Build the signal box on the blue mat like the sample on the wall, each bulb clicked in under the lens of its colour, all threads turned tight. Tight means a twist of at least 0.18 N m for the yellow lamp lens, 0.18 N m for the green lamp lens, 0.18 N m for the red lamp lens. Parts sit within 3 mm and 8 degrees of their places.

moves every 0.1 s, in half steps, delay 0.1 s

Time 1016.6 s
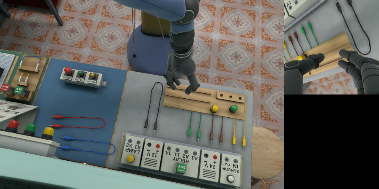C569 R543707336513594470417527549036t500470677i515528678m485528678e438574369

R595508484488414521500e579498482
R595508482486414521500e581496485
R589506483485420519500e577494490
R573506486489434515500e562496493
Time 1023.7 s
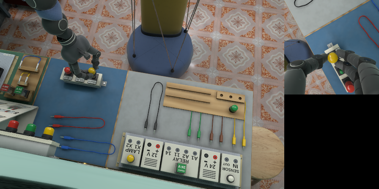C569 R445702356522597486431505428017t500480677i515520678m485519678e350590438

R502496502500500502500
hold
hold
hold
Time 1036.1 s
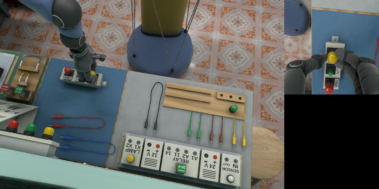C569 R444710356501600500482500402018t500478677i515519678m485519678e360596416

Rt500497500i500504500m500504500
hold
R502496502498498500500t500498500m500503500
R500498502498470500500
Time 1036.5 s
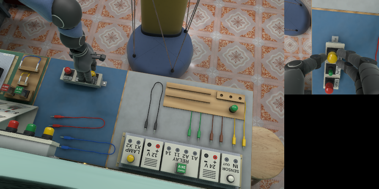C569 R444710356501600500483500402025t500475677i515523678m485523678e360595416

R500498502500432500500i500501500
R500498502500410502500e502494502
R502496500500404502500
R502496500500402500500e500494504
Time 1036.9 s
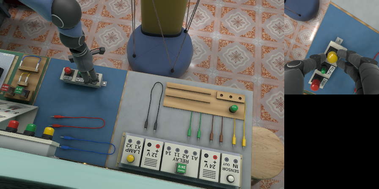C569 R444710355500600499541499409026t500475677i515524678m485524678e360594416

R500496502500404500500
R500498502500404500500e500498502
R502498500500404500500
R502496500500404500500e502494502
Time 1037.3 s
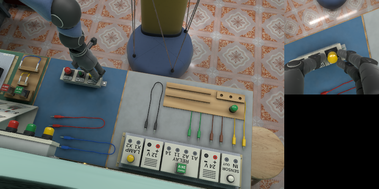C569 R444710355501600500591499458027t500475677i515524678m485524678e360592417

R502496500500404502500
R502496500500404502500e502492500
R502498500500404500500
R502498500500404500500e500494502
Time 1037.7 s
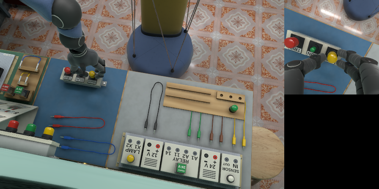C569 R444709355500600500598500519027t500475677i515524678m485524678e361591416

R502498500500404500500
R504496500500402500500e502492502
R504498502500404500500
R504496502500404500500e502492502
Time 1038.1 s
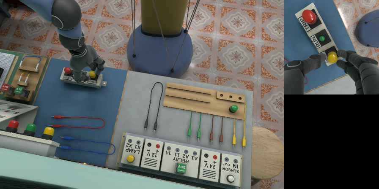C569 R444710355501600500555500584027t500475677i515524678m485524678e362588416

R502496500498402500500
R502496500498402500500e504492502
R504498504500404500500
R504496504500406500500
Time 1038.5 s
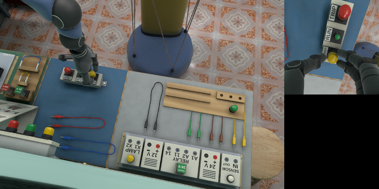C569 R444710355501600500494500600027t500475677i515524678m485524678e363586416

R504496502500404500500e504494500
R504498502500404500500
R504498502500404500500e504490502
R502498504500404500500
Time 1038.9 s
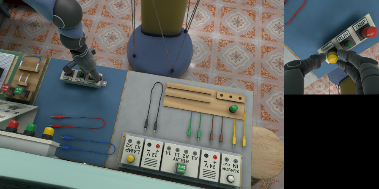C569 R445710355501600500430500572027t500475677i515524678m485524678e364584416

R502496504498404500500
R502496504500404500500e500492502
R502496504500404500500
R502496504500402500500t500505500i500495500m500495500e504490502
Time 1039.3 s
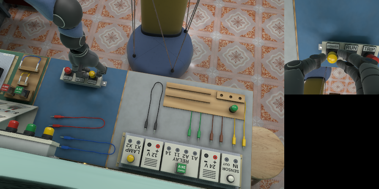C569 R445709355501600500400501500027t500475677i515524678m485524678e366581416

R502498504500404500500
R502496502500406500500t500505500m500495500
R500498504500424500500t500501500i500495500m500494500e490520501
R500500502500452500500i500495500m500499500e484530501
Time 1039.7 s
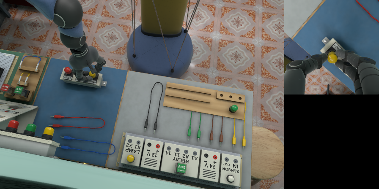C569 R445709355501600500421500439018t500478677i515519678m485519679e366581416

R502500502500508500500t500503499i500499499m500498499
R502498502500562500500t500508497i500497498m500497498
R504498500500590500500t500512495i500494497m500493497
R504498500500598502500t500513495i500492497m500491497e496512496
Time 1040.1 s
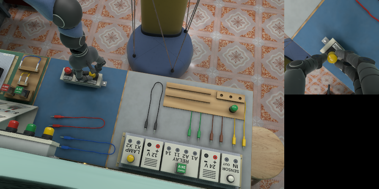C569 R445710355501600500410501457017t500479677i515518678m485518678e364584416

R502496500500602502500
R502496500498600500500e494512502
R500496500498600500500
R500496500500600500500e494512500
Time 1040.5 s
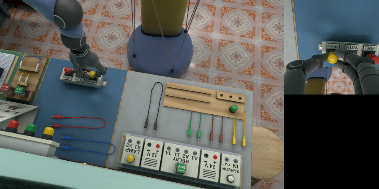C569 R445710355501600500404501529015t500480676i515518677m485518678e363587416

R500498500500600500500
R500496500500598500500e494512502
R500496500500598500500
R500496502500598500500e496506502
